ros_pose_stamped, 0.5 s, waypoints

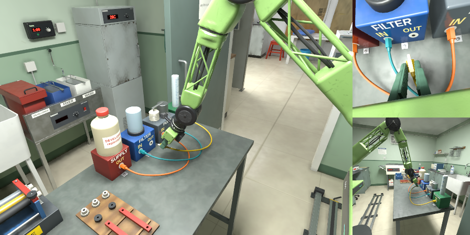R 859 76 64, 51 9 -86, 14 -99 -2, 17. Base. Camera 343 695 662, 50 -71 -49, -82 -57 -2
pose: {position: {x: 0.8595, y: 0.0764, z: 0.0637}, orientation: {x: -0.961, y: -0.064, z: -0.267, w: 0.028}}
gripper: {position: 0.0168}
base: {forward: 0.0000, left: 0.0000, turn_left: 0.000}

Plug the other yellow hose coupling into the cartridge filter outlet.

pose: {position: {x: 0.8857, y: 0.0724, z: 0.0425}, orientation: {x: -0.962, y: 0.002, z: -0.271, w: 0.010}}
gripper: {position: 0.0002}
base: {forward: 0.0000, left: 0.0006, turn_left: 0.000}
